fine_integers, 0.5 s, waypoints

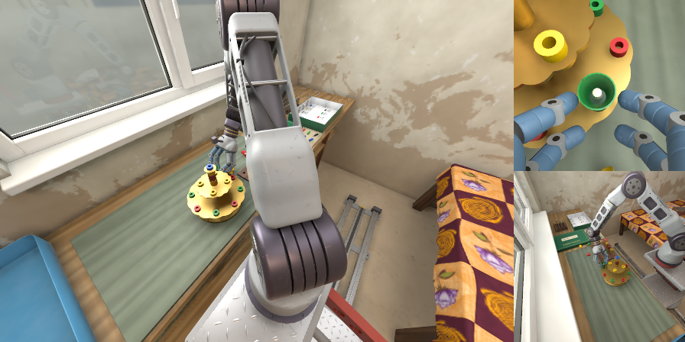R 706 -204 99, -1 58 -82, 100 0 -1, 36, tips 18 -27 146, 18 25 147, -18 22 146, -18 -22 146. Base. Head -53 45. Camera 252 125 623, 43 -56 -71, -80 -60 0
70575,-20396,9877,-18643,-18685,-5873,3584,1830,-2655,14611,1842,2529,14674,-1842,2230,14584,-1842,-2227,14568,0,0,0,-9232,7875

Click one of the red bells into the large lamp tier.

71422,-25820,12414,-18143,-23457,-2514,3513,1848,-2559,14645,1842,2506,14687,-1842,2498,14651,-1842,-2584,14679,1,55,0,-9232,7875
